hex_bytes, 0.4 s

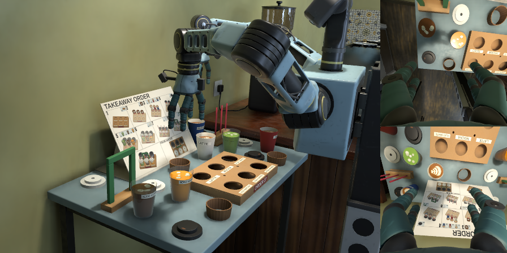R 41 290 1504, 0 100 0, -44 -1 -90, 98, tips 19 -56 132, 19 57 132, -19 57 132, -19 -57 132. L 2 314 1071, 1 100 3, 46 -3 89, 98, tips 19 57 131, 19 -58 132, -19 -58 132, -19 58 132. Base. Camera 612, 1 30 95, 100 -4 0

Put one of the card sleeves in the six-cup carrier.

AA361DA6A7407284F962980084C80780079281380079281380086E81366D955B8440392880E6338007B1811800870813800870813800790813800800800
